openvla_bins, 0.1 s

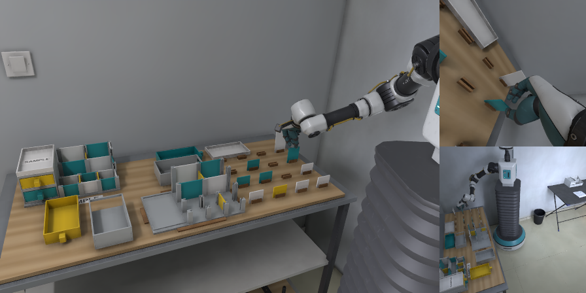R 306 -11 1373, 31 78 55, -39 -42 82, 16, tips 15 31 124, 24 62 126, 7 63 126, -10 40 66, -22 39 59. Base. Camera 692, 3 -89 -44

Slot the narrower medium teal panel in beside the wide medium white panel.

129 133 131 128 128 128 43 128 128 128 128 128 128 128 128 128 128 128 128 128 128 128 128 128 128
